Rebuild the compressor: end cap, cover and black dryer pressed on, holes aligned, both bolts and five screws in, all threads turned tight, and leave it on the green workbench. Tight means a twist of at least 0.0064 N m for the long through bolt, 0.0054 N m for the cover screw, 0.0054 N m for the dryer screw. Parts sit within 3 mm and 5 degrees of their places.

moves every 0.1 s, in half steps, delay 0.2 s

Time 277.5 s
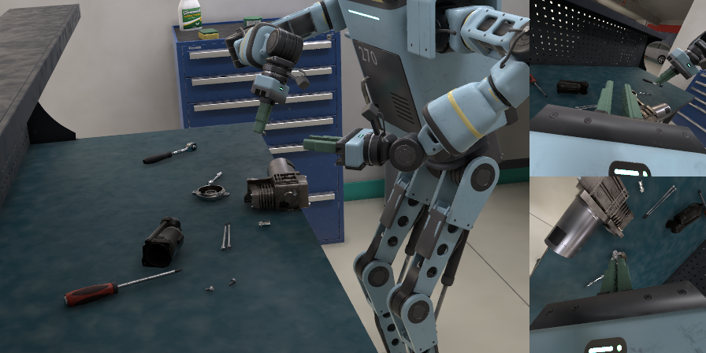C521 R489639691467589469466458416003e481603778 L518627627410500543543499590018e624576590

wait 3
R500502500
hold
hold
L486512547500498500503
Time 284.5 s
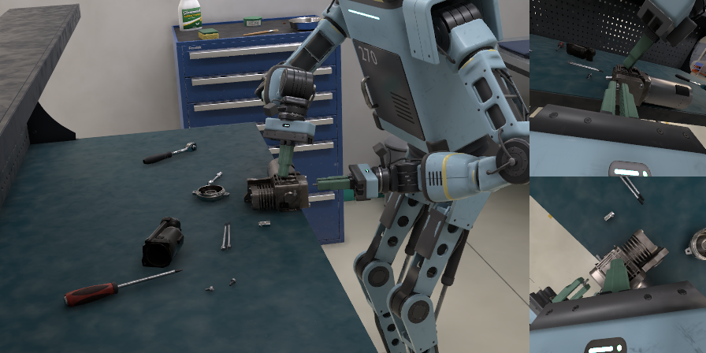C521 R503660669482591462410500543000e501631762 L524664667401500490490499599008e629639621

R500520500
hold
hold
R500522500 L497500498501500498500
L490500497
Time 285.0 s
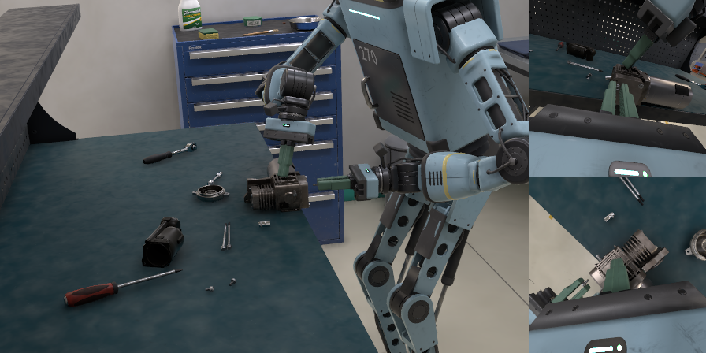C521 R503660669481590461410500543000e501631762 L525665667401500490490499599008e629639621

L487498495499502497500
L487498495
L489500496
L489500498
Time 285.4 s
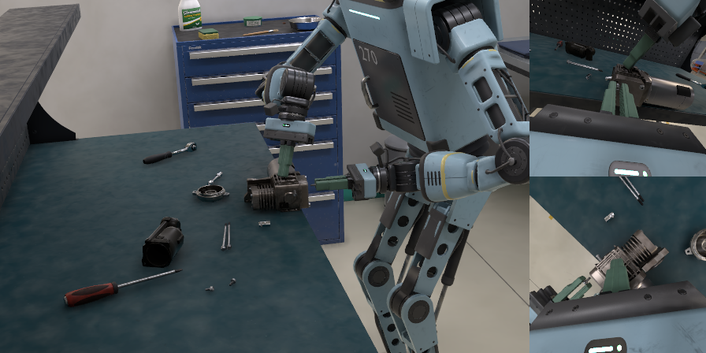C521 R503660669481590461410500543000e501632762 L523665667400501490490499600008e629639620

L489500498501500498500
L490500497
L499500497500500500500
hold
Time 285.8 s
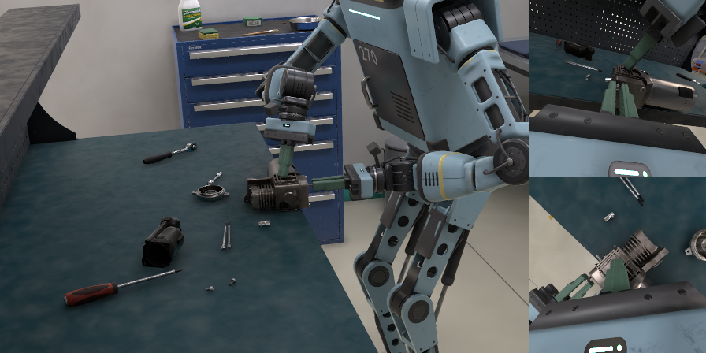C521 R503660669481590461410500543000e501632762 L521665667400502491491499600008e628640620

hold
hold
hold
hold
hold
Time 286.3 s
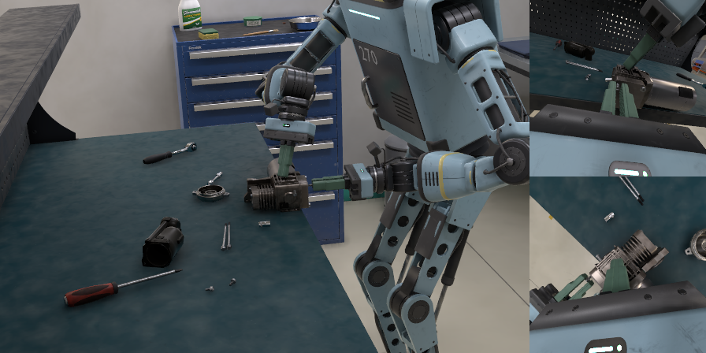C521 R503660669481590461410500543000e501632762 L521665667400502490490499600008e628639620

L499500497
L498498496
L495498497
L492500498
L490502497
L498500499
hold
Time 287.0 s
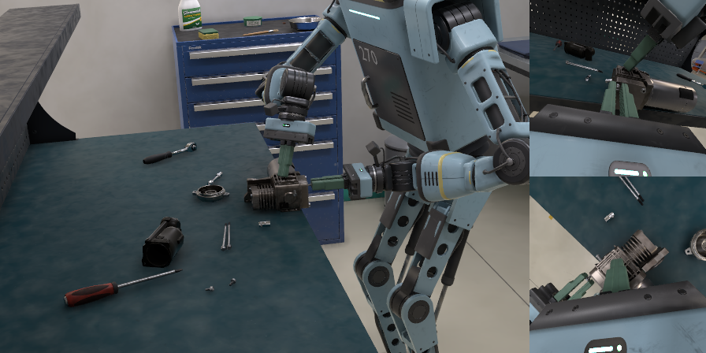C521 R503660669481590461410500543000e501632762 L521664666400502490490499600008e628640620

hold
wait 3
L498500499497500501500
L497500498473502498500
L497500498443502494500
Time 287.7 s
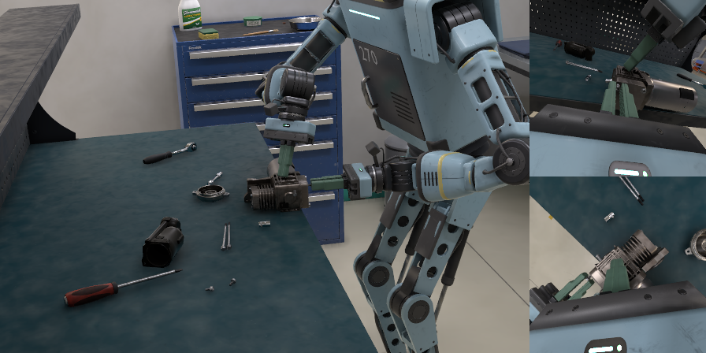C521 R503660669481590461410500543000e501632762 L521664666400502490490500600008e628640620

L495500497428502492500
L494500499423500492500
L492500498423500492500
L493500496432502492500
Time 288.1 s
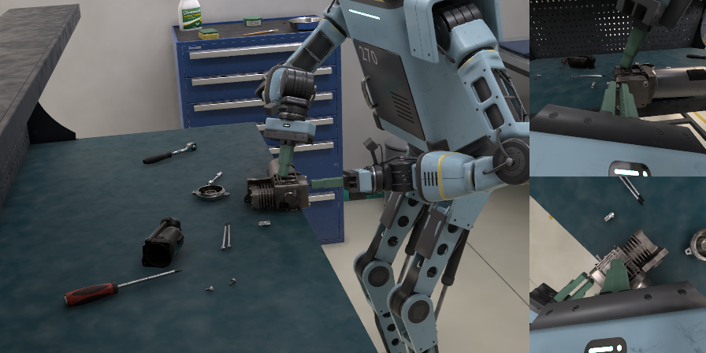C521 R503660669481590461410500543000e501632762 L521664666400502491492534594008e627639620

L493500496461502495500
hold
hold
L499500497
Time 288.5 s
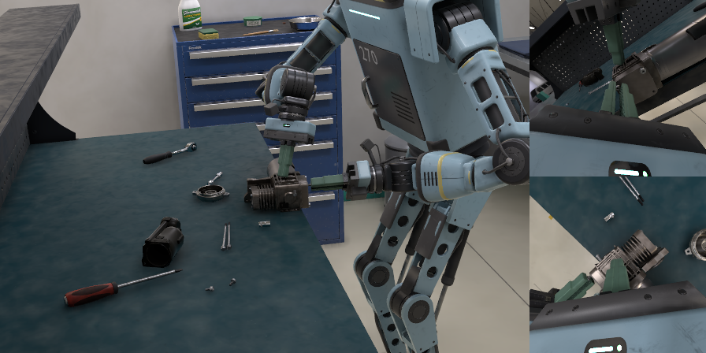C521 R503660669481590461410500543000e501632762 L521664666400502491495573568008e627639620

L501500498493500500500
L501500498456500495500
L501500498423500492500
L501500498441500493500
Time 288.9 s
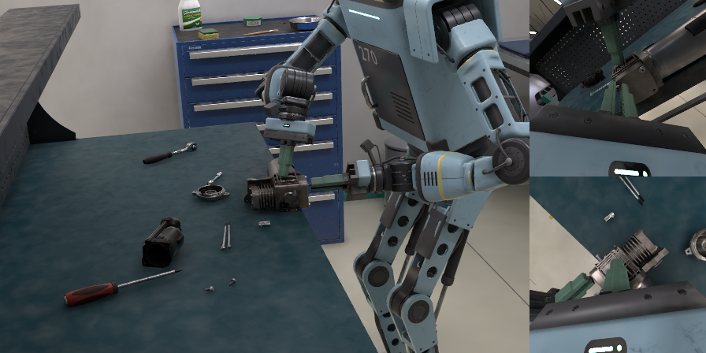C521 R503660669481590461410500543000e501632762 L521664666400502491496582557008e627639620

hold
L501500498497500501500
hold
hold
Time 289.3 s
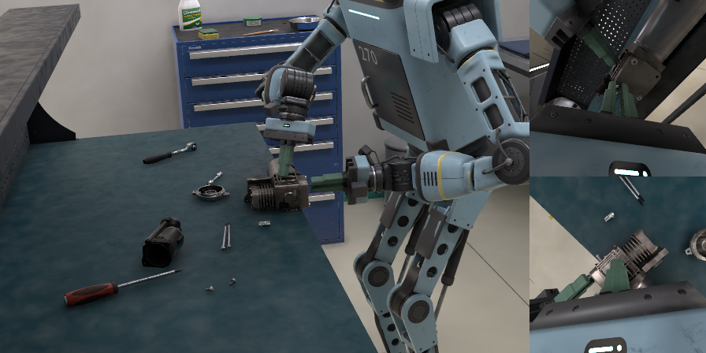C521 R503660669481590461410500543000e501632762 L521664666400502491499594533008e627640620

hold
L499500497500500500510
L499500497500500500505
hold
hold
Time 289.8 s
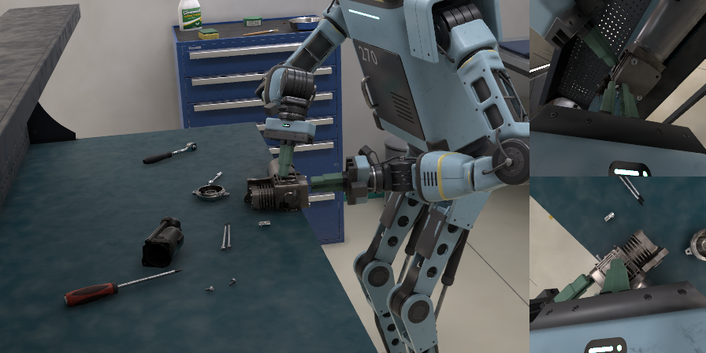C521 R503660669481590461410500543000e501632762 L521664666400502490498594533017e627640620

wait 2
L498502499502500501504
L498504499501498503500
L497504498
L492502498
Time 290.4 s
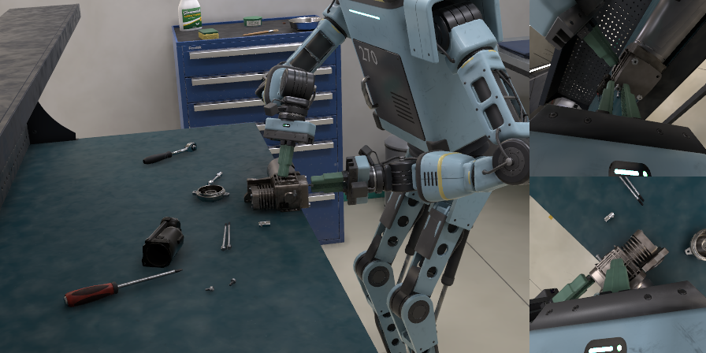C521 R503660669481590461410500543000e501632762 L521664666400501490498594533018e627640620

hold
hold
hold
hold
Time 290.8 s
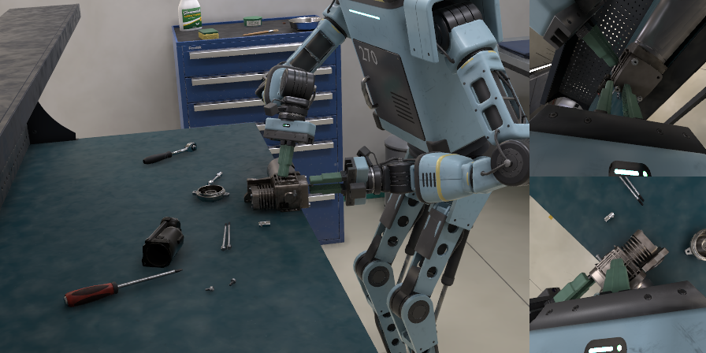C521 R503660669481590461410500543000e501632762 L520665666401500490497594533017e627640621

L495500497
L490500497
L490500497
L490500497
L498502499
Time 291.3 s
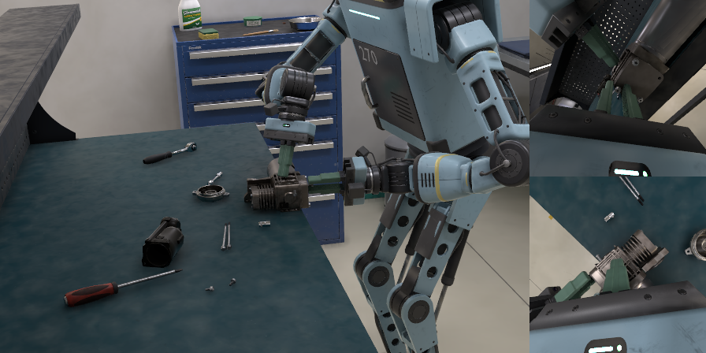C521 R503660669481590461410500543000e501632762 L519664666401500490497594533017e626641621

hold
hold
L499500497
hold
hold
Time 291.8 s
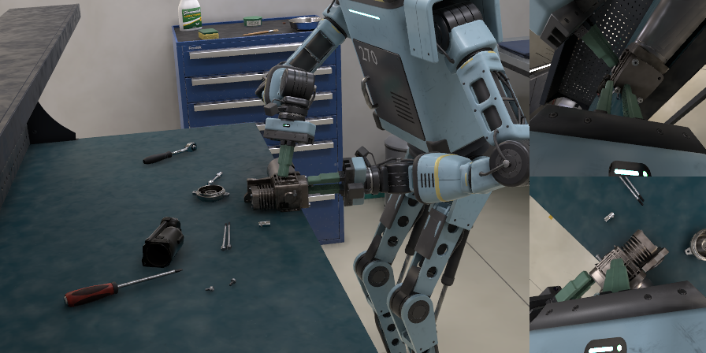C521 R503660669481590461410500543000e501632762 L519665666401500490497594533018e626641621

L498500499544498508500
L500500500590498514500
L500500500606500514500
L498502499607502515500e501498498
L498502499607502515500
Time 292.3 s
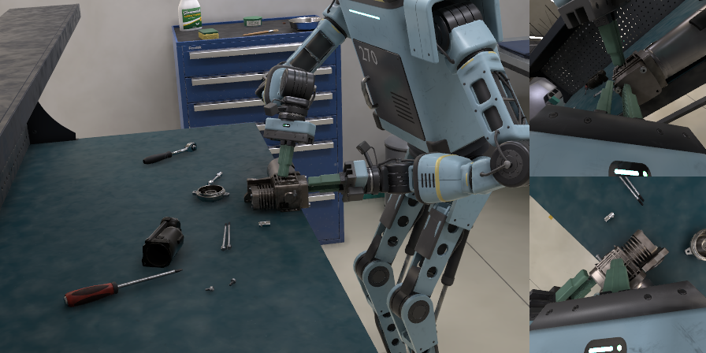C521 R503660669481590461410500543000e501632762 L519664666401499489491564576017e627641622

L499502497607500512500
L500502500607500512500
L500500500607500515500e500502500
L499500497607500515500
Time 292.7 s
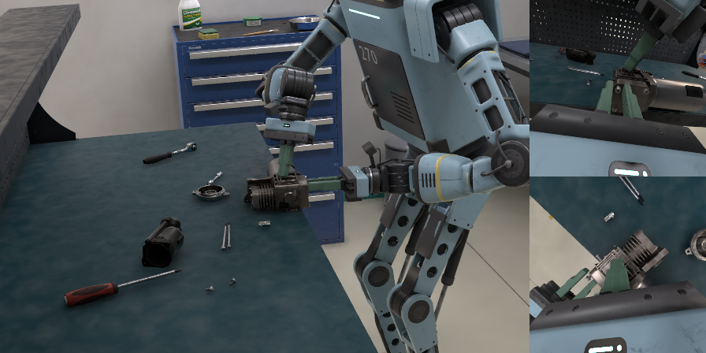C521 R503660669481590461410500543000e501631763 L519665666401500489489497599017e627641622

L498500496607502515500
L498502499606502514500
L498502499607500512500
L498502499608500514500e500500500
